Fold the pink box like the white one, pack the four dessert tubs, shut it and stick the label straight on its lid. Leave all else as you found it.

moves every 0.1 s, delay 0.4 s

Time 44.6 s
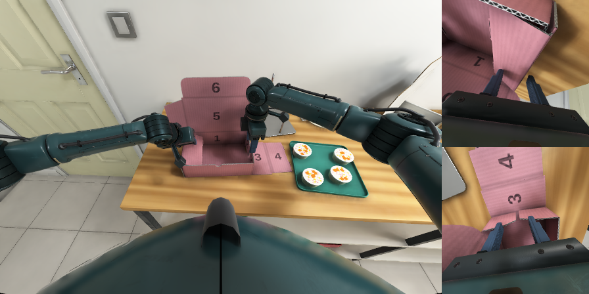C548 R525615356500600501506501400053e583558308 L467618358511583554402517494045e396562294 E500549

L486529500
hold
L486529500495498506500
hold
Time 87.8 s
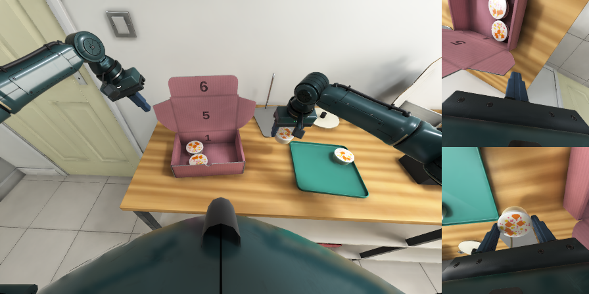C549 R551606362500597526400500499066e605560294 L437588370533593517406534492000e389546293 E500549

R446500504500499500500e458499517
R446502503e456497515
R447505503e456499511
R454517503501500501500e460505506
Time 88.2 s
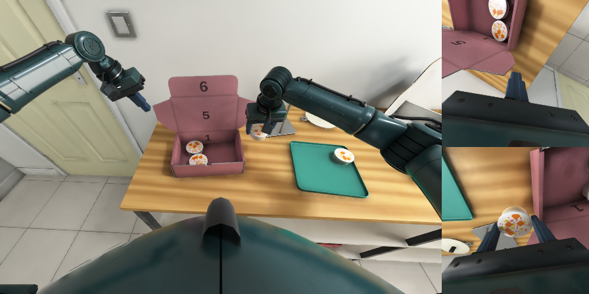C549 R528604363498597526400500492066e589560304 L437588370533593517406534492000e389546293 E500549

R464530503
R480541502
R492545501
R499539501
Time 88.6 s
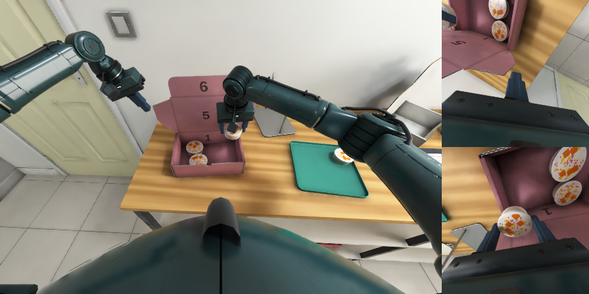C549 R505605364498597525400500491066e570560310 L437588370533593517406534492000e389546293 E500549

R501528501500500500512
R500513500
R500504499
hold
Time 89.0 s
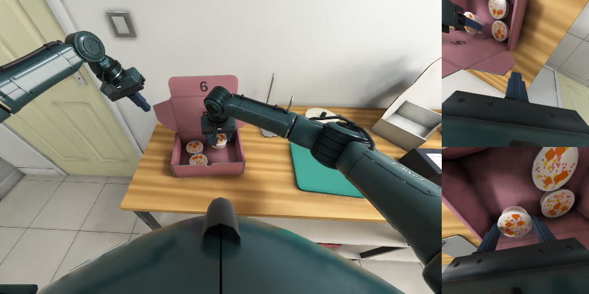C549 R495620365498597526400500492066e559566309 L437588370533593517406534492000e389546293 E500549

hold
hold
R500483500
R502466499
